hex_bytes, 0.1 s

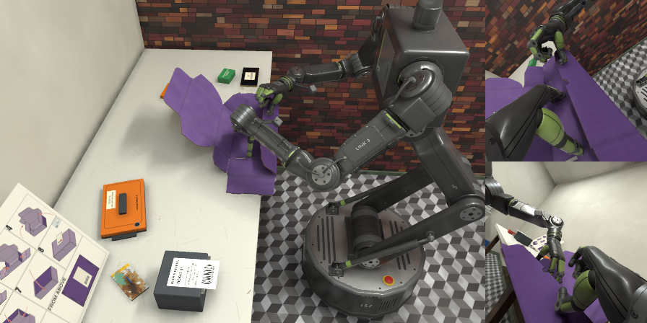R 53 840 1169, -51 60 -62, -40 -80 -45, 29, tips 16 17 107, 16 78 107, 6 44 74, -10 40 66, -22 39 59. L 7 896 1062, -2 100 3, -9 3 -100, 96, tips 15 11 123, 21 -105 125, 4 -106 125, -13 -107 122, -28 -104 102. Base. Camera 1711, -2 68 73, 100 2 0

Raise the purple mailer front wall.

800800800800800800B338008008008008008008008008008008008008008008007FE80280580080080017D800800800800800800800800800800800800800800800800800800
